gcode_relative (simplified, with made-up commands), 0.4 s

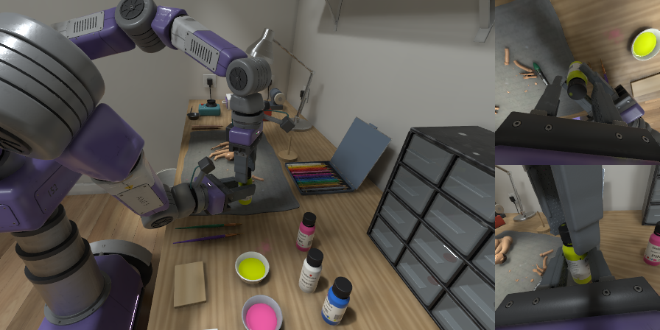R 558 -77 107, 87 46 -17, 47 -88 0, 34. L 557 -77 151, 0 0 -100, -48 -88 0, 48. Camera 471 -567 464, 16 85 -51, 99 -16 4

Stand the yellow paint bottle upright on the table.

T1 G91 G1 X0.0 Y0.0 Z0.0 A0.0 B0.0 C0.0 S1.2
T2 G91 G1 X0.1 Y0.4 Z2.7 A0.0 B0.0 C0.0 S50.1
